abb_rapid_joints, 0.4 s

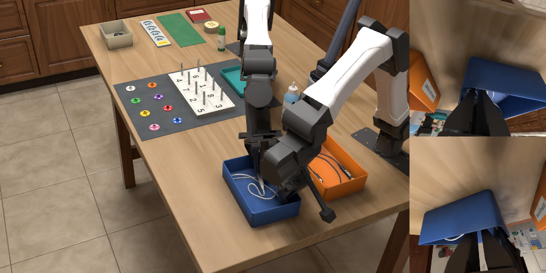R joints 53 57 45 40 83 -7, 411 198 31, 27 56 -79, -89 45 2, 9. L joints -6 26 94 68 64 -107, 420 301 28, -7 -44 -89, 99 -17 1, 8. Camera 984 829 809, -43 -65 -63, -84 55 1
T_ROB_R: MoveAbsJ [53.4,57.4,45.2,39.7,83.1,-7.1], vmax, fine, tool0;
T_ROB_R: g_MoveTo 8.6;
T_ROB_L: MoveAbsJ [-6.0,25.6,93.7,68.1,64.3,-107.4], vmax, fine, tool0;
T_ROB_L: g_MoveTo 7.6;

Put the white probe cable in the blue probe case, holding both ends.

T_ROB_R: MoveAbsJ [53.6,58.4,45.2,38.5,83.6,-6.5], vmax, fine, tool0;
T_ROB_R: g_MoveTo 0.0;
T_ROB_L: MoveAbsJ [-6.0,25.6,93.9,68.1,64.5,-108.4], vmax, fine, tool0;
T_ROB_L: g_MoveTo 0.0;
